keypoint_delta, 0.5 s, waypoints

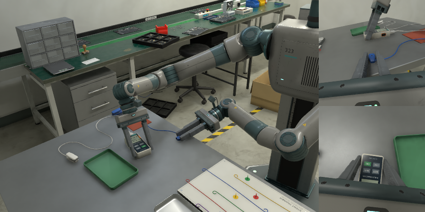R -110 762 958, 25 87 -43, -87 0 -50, 68. L 55 764 1052, -87 27 -41, -43 0 90, 25. Camera 782, -3 50 87, 100 5 0

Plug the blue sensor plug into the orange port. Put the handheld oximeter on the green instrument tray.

R501482500486500494509500507 L500480499511500480489500524
